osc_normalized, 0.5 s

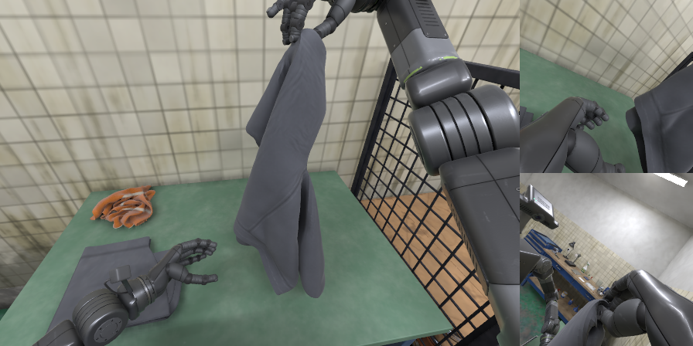R 463 -131 1422, -27 59 -76, -32 70 64, 0, tips 23 47 121, 20 62 125, 6 43 123, -12 49 122, -27 88 110. L 421 52 970, 4 -95 -30, -100 -4 -1, 69, tips 15 -5 124, 21 -89 125, 4 -89 125, -12 -90 122, -28 -92 108. Base. Head -9 34. Camera 85 -13 1454, 81 -12 -57, -15 -99 0

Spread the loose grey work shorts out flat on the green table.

[0.000, -0.003, 0.000, 0.000, 0.000, 0.000, 1.00, 0.000, 0.000, 0.000, 0.000, 0.000, 0.000, 0.000, 0.000, 0.000, 0.000, 0.000, 0.000, 0.000, 0.000, 0.000, 0.005, -0.045, -0.022, -0.066, -0.003, -0.008, -0.45, 0.000, 0.000, 0.000, 0.000, 0.000, 0.000, 0.000, 0.000, 0.000, 0.000, 0.000, 0.000, 0.000, 0.000, 0.000, 0.000, 0.000, 0.000, 0.000, 0.000]
